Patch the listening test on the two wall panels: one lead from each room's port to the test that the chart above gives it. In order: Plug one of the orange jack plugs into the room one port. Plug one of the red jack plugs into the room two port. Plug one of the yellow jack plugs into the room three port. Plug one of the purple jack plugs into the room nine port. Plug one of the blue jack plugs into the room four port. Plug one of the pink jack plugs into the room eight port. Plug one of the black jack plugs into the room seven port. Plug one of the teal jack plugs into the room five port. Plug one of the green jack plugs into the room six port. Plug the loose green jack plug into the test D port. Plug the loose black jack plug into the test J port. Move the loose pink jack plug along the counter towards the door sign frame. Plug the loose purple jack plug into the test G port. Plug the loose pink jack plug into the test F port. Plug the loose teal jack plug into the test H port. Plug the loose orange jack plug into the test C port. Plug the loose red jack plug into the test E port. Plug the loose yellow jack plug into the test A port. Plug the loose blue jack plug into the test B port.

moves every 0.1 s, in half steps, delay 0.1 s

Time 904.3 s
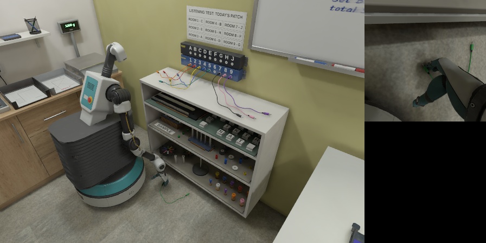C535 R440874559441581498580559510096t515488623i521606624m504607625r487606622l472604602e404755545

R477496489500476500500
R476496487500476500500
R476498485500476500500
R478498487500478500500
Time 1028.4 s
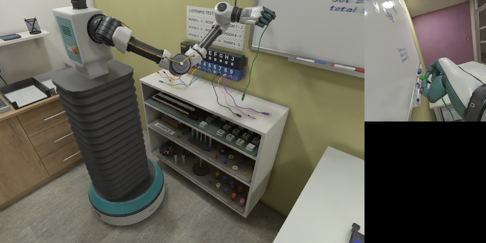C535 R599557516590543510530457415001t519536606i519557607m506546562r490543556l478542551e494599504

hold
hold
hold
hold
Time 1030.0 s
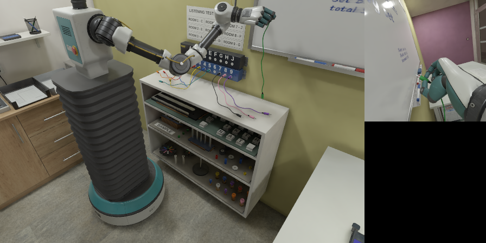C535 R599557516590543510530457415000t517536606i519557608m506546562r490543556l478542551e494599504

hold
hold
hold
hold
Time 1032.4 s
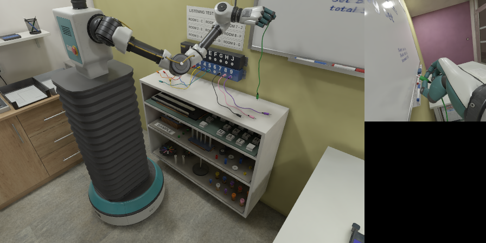C535 R599557516590543510530457415000t517536606i519557608m506546562r490543556l478542551e494599504

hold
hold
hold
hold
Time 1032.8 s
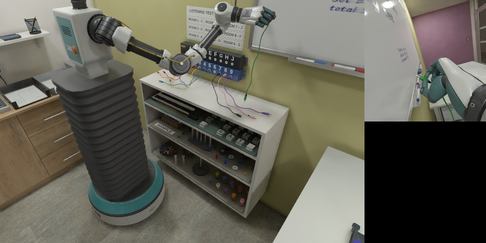C535 R599557516590543510530457415000t517536606i519557608m506546562r490543556l478542551e494599504

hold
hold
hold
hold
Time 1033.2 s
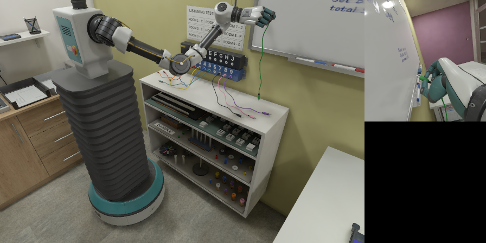C535 R599557516590543510530457415000t517536606i519557608m506546562r490543556l478542551e494599504

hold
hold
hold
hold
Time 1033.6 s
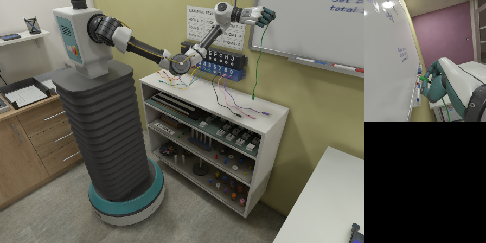C535 R599557516590543510530457415000t517536606i519557608m506546562r490543556l478542551e494599504

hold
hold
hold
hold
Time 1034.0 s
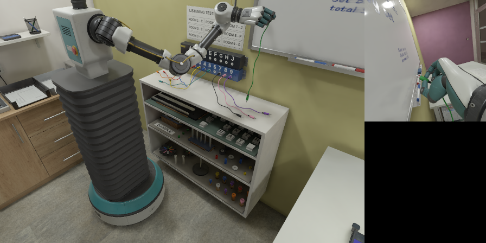C535 R599557516590543510530457415000t517536606i519557608m506546562r490543556l478542551e494599504

R498496502
R505504509500494500500
R512512516498488502500
R515518522498484502500
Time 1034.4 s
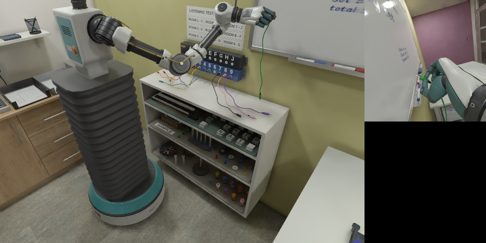C535 R600557517590543511531457415000t517536606i519557608m506546562r490543556l478542551e494599504

R517522527500480502500
R513528526497482504500
R507532521495484505500
R502536518495486505500
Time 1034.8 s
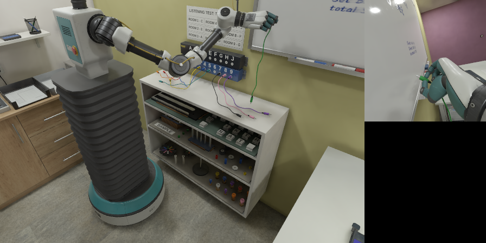C535 R604563523587545522543457421000t517536606i519557608m506546562r490543556l478542551e494601503

R496536516495488505500
R488536516495488505500
R481534518494488503500
R477530519494490503500
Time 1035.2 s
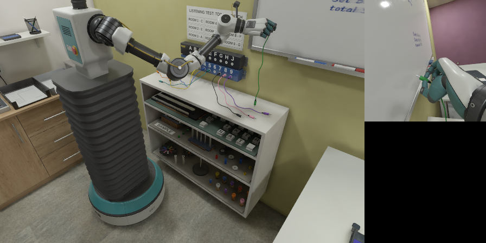C535 R604572527582550528552456427000t517536606i519557608m506546562r490543556l478542551e492604500

R475530519494490503500
R471528520494490503500
R467528520494490503500
R459532521491488505500
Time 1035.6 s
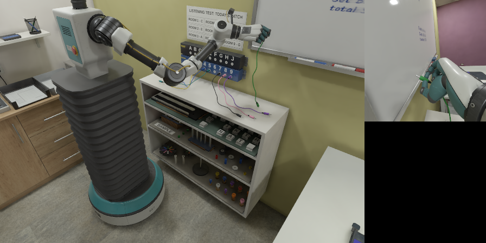C535 R599580531579553532558454433000t517536606i519557608m506546562r490543556l478542551e488608495

R451540521489486507500
R442546522489484507500
R437548520487484508500
R433550515484486510500t502509496i503490492
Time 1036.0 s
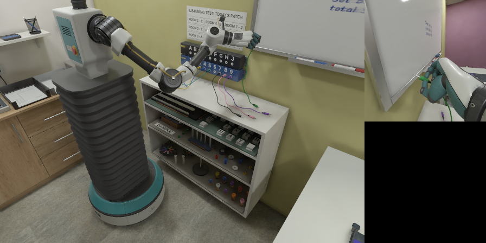C535 R589590536573559535566452443000t517536606i519557608m506546562r490543556l478542551e483613488

R434552513484486510500t502511495i503488491
R434554513484484512500t502512494i500487490
R434552511486484512500t503514493i499486490
R434552511486484514500t503516492i502484489
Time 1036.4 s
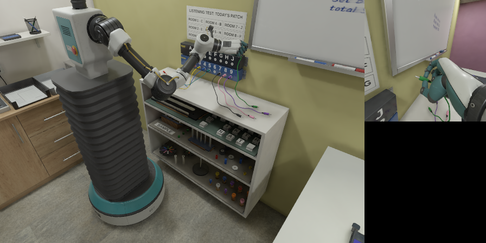C535 R574602539564568536576451457000t517536606i520556607m506546562r490543556l478542551e477616477

R436554513486482514500t503517491i503483488
R438554514486482514500
R438556514488482516500t502514493i503485489
R439556516490480517500t502513494
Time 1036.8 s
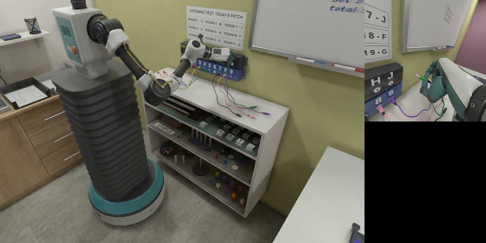C535 R560615541552577535585455472000t518537606i519557608m506546562r490543556l478542551e471616469

R439558516490478517500t502514493i503484488
R439558516490478517500t502516492i504483487
R441558518492478517500t502514493i503484488
R442558522493478519500t502513494i503485489
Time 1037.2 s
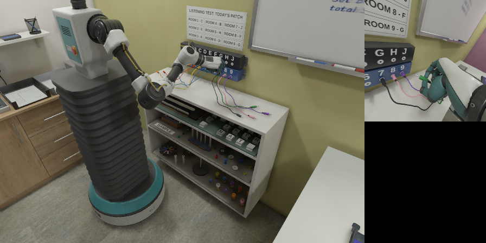C535 R546628544537586536593465488000t518537606i519557608m506546562r490543556l478542551e465618463

R444558523495476520500t502510495i503487491
R446560525498474518500t501509496i502488491
R448562525498474518500t501510495
R448564527500474518500t501510496
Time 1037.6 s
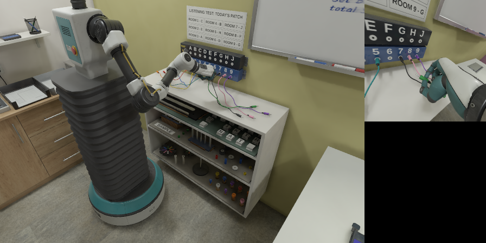C535 R534642548518591537597478507000t518536606i519557608m506546562r490543556l478542551e458621462

R450562529502476516500t501511495i500487490
R453562532504476515500t502513494i500486490
R459558535506476513500t503515492i501484488
R468550530505480511500t503516491i502483487
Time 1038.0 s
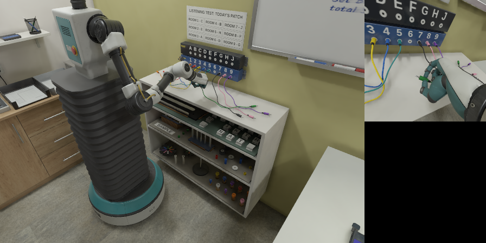C535 R522656554500592540596490525000t517536606i520557607m506546562r490543556l478542551e450628466

R475540523505486507500i504483487
R484526516503490505500t502514493i504485488
R491514509t501509496i502488491
R495502505t501505498i502491494
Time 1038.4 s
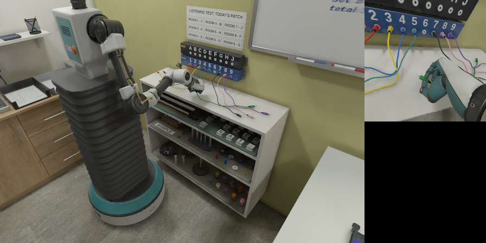C535 R516666559489590542593494536000t518536606i519557607m506546562r490543556l478542551e445632470

R497498504
Rt501506498
hold
hold
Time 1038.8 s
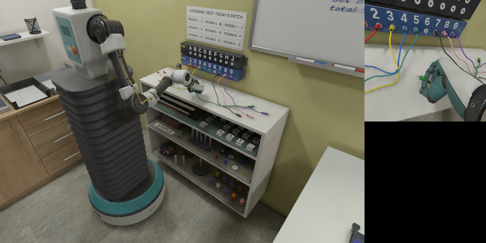C535 R516666560489590542593494536001t518535606i519556607m506546562r490543556l478542551e444632471

hold
R502498502
hold
hold
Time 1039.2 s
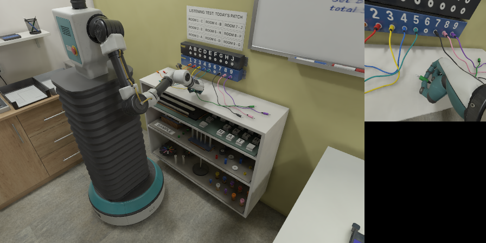C535 R516666560489590542593494536001t518535607i519556607m506546562r490543556l478542551e444632471

R500498502
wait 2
R498510502
R498522502
R498524502
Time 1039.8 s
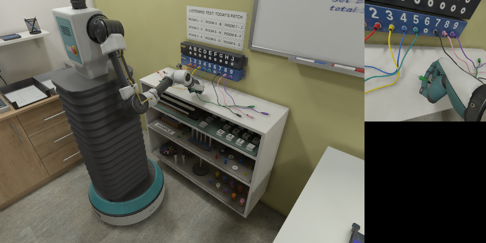C535 R516667560489590542593494536001t518535607i519556607m506546562r490543556l478542551e444633471

R500520502
R500516502
R500510502t500506498i501494496
R500504502t500502500i500498499
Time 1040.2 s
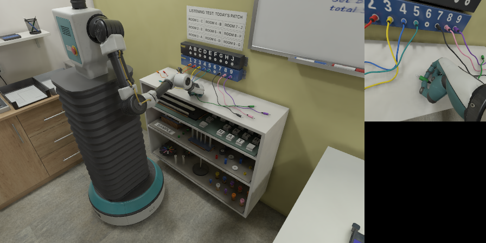C535 R516672560489590542593494536001t518535607i519556607m506546562r490543556l478542551e442634473

Rt500499500i500501500
Rt500497500i500503500
Rt500495500i500505500
hold
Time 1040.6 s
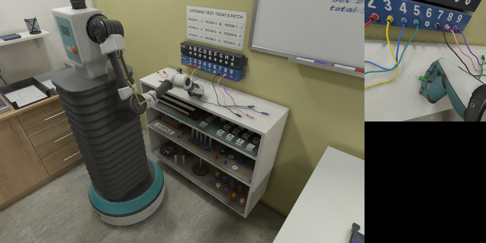C535 R516673560489590542593494536003t519534606i519558607m506546562r490543556l478542551e442634473

Rt500496501
Rt499496501
hold
Rt499497502
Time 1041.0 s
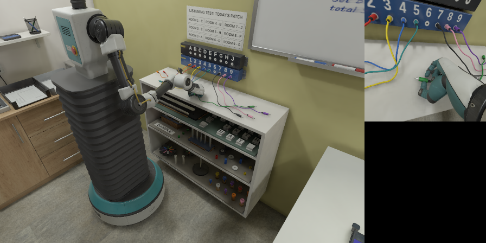C535 R516673560489590542593494536008t519531606i519562607m506546562r490543556l478542551e442634473

hold
Rt499497502
hold
R496502499500498500500
R498500500500492502500
R498500500500486502500
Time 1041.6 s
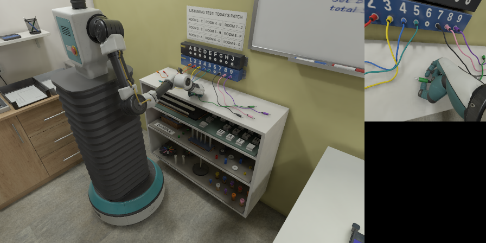C535 R516673560489590543593494537009t519529606i519562607m506546562r490543556l478542551e442634473

R500500502500490500500
R498502500
R498504500t498499501
R498506502
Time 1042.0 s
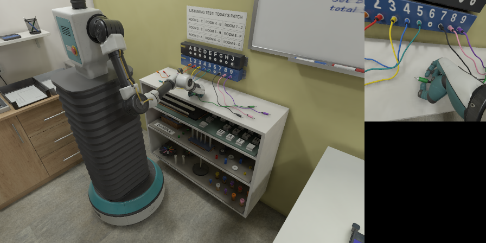C535 R516673560486590542590495542010t519528607i519562607m506546562r490543556l478542551e445633471

hold
hold
Rt498504500i500496500m500498512r500497510l501497509
Rt499505500i500496501
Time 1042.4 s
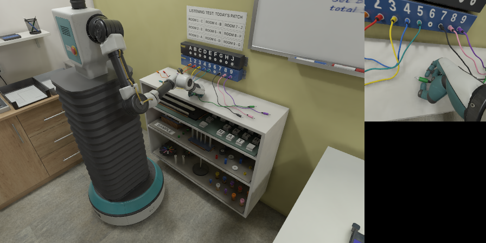C535 R516673560486590542590495543010t519529607i519562607m506545563r490543556l478541551e445633472

Ri500496501
Rt498504500i500495500
Ri500495500
Rt499499500i501498499
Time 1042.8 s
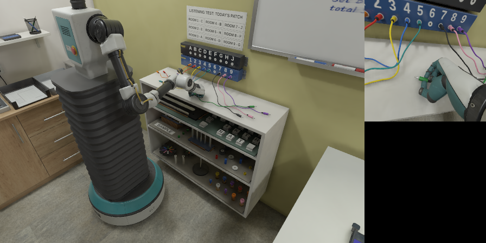C535 R516673560486590542590495543001t519534606i518557609m506543574r490540566l479539560e445633472

Rt499503498i501495496m500500498r500500498l500501498
Rt500507497i502492495m500500497r500500497l500500497
Ri501492495m500500497r500500497l501500497
Rt499508497i501491496m500500497r500500497l501501497
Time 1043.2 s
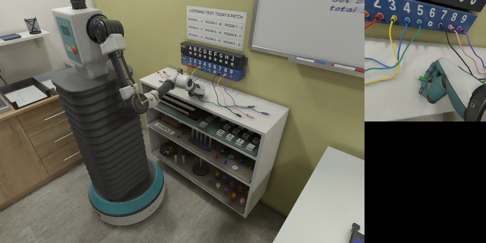C535 R516673560486590542590495542000t519534605i519556607m507544572r490540563l479539557e445633472

Rm500500497r500500497l501501497
Rm500500497r500500497
Ri502491495m500500497r500500497l500500498
R500492502t500513493i503486492m500500497r500501498l500500498
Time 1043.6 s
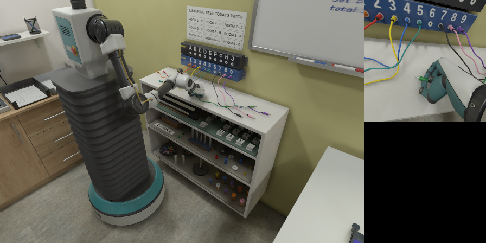C535 R516673560486590542590495543000t519535606i519555608m507544568r490540560l479540554e445633472

R500474502500504502500t501518489i504482488m500500497r500501498l500501498
R503460508498514502500t501517490i503484489m500500497
R506456513496524501500t501513493i503488492m500500497r499501498l500501499
R506452515496534501500t500508496i501492495m500501498l500501499
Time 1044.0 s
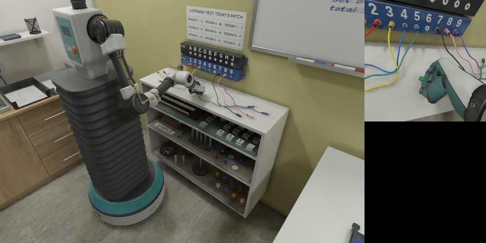C535 R517668561488590542593496536000t519535606i519555608m507544564r490541557l479541552e445633472

R506444515498542502500i502492495r500501499
R505438509498546500500t500509495i502491494r500502499l500501499
R503434505500548500500t501511494i503489493
R504436503502548500500t501513493i502487492
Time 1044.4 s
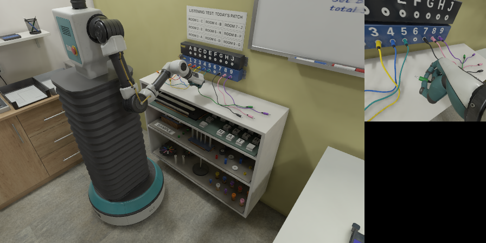C535 R519656563500591542600497505000t518535606i519555608m507545563r490543556l478542551e441638484

R509440505502546500500t501515491i503485490
R521450511504546503500t502517490i504484489
R533464523505546505500t502519488i503482487
R544480534503544506500t502517490i503484489
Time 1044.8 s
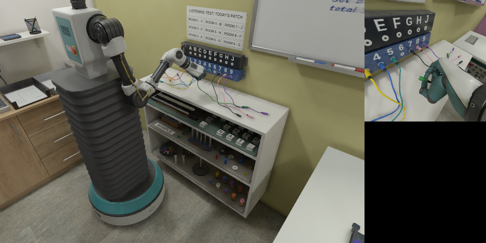C535 R523645564514589543596499470000t519535606i519555608m507545563r490543556l478542550e438641503

R551492543503542510500t501515491i503486491
R548500545503538510500t501511494i502490494m500501499
R543508540501532508500t500508496i501492496
R532512531499524508500i501492495
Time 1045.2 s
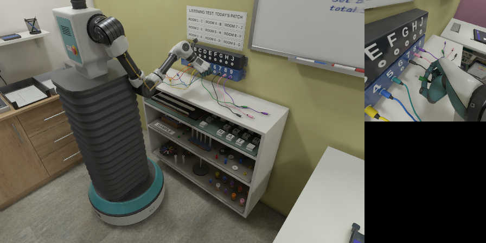C535 R534644573520590539582506443001t519535606i520555608m507545562r490543556l478542550e446637523

R521512523499516506500
R512508516500510502500t501509495m500500501
R507504511
R503502505
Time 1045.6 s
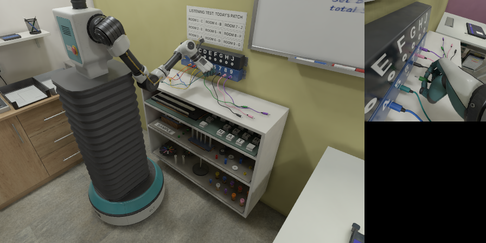C535 R539647577521591536575509434001t519535606i519555608m507546562r490543556l478542550e450633531

hold
R498496500
hold
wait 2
R496496499
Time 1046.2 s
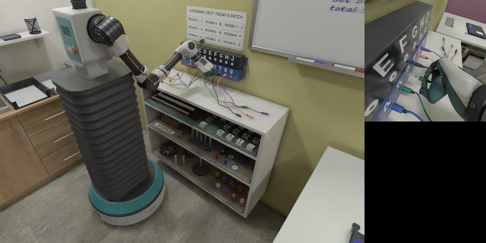C535 R539647578521591536575508435001t519535606i519555608m507546563r490543556l478542550e450633532

hold
R494496497
hold
hold
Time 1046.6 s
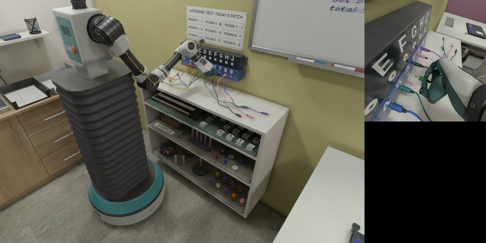C535 R539647577521591536575509435001t519535606i519555608m507546563r490543556l478542550e450633532

R498496502
R500496502500500502500
R503498505497502504500
R507500507495504505500
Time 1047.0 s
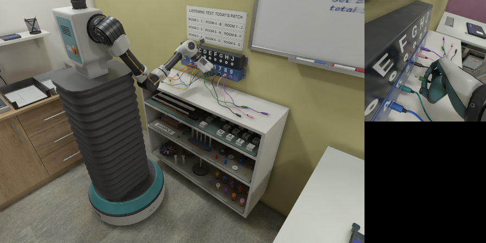C535 R539647578521591536575509434001t519535606i519555608m507546563r490543556l478542550e450633532

R507500511493504505500
R505500509493504505500
R505498509
R505496509
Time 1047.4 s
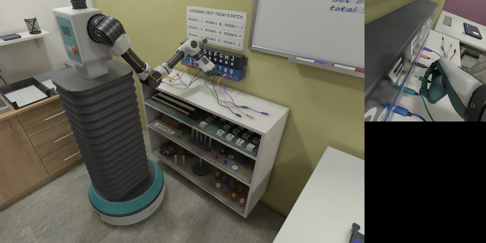C535 R541648579518593531573509432001t519535606i519555608m507546563r490543556l478542550e453630536

R505496509
R503496506
R501496504
R499496504
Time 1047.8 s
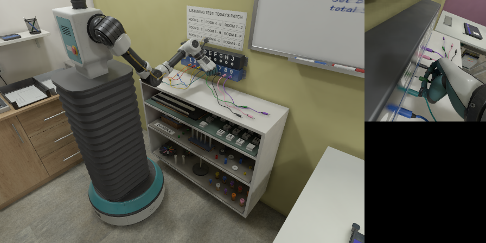C535 R543648581518593531573509432001t519535606i519555608m507546563r490543556l478542550e455628538

Rt502510495i501492496
hold
hold
hold
